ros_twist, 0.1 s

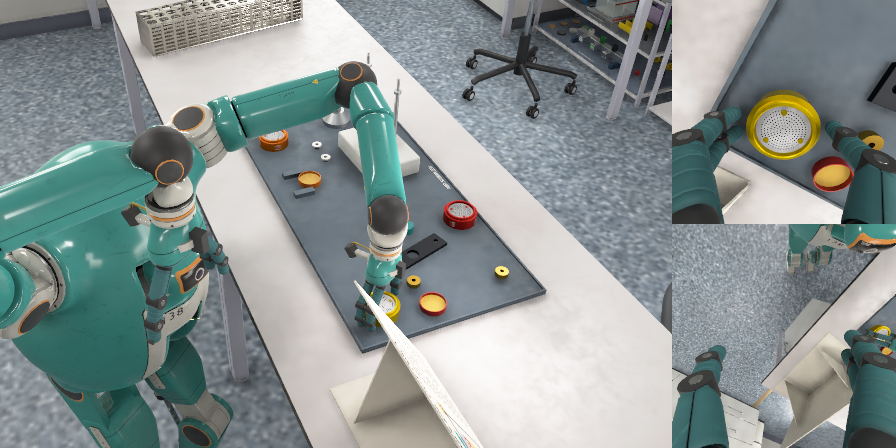R 319 -191 367, 0 0 -100, 1 100 0, 126, tips 0 -75 146, 12 74 147, -12 74 147. L 457 211 28, 0 -1 -100, 13 99 -1, 93, tips 0 55 146, 12 -55 147, -12 -55 147. Base. Camera 805 -742 1108, -32 69 -65, 90 44 1

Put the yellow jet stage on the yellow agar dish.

right_twist: {linear: {x: 0.000, y: 0.000, z: 0.000}, angular: {x: 0.00, y: 0.00, z: 0.00}}
right_gripper: {position: 0.126}
right_thumb: {thumb_x: 0.000, thumb_y: 0.000, thumb_z: 0.000}
right_index: {index_x: 0.000, index_y: 0.000, index_z: 0.000}
right_middle: {middle_x: 0.000, middle_y: 0.000, middle_z: 0.000}
left_twist: {linear: {x: 0.000, y: 0.000, z: 0.000}, angular: {x: 0.00, y: 0.00, z: 0.00}}
left_gripper: {position: 0.072}
left_thumb: {thumb_x: 0.000, thumb_y: -0.040, thumb_z: 0.000}
left_index: {index_x: 0.000, index_y: 0.030, index_z: 0.000}
left_middle: {middle_x: 0.000, middle_y: 0.040, middle_z: 0.000}
cmd_vel: {linear: {x: 0.000, y: 0.000}, angular: {z: 0.00}}
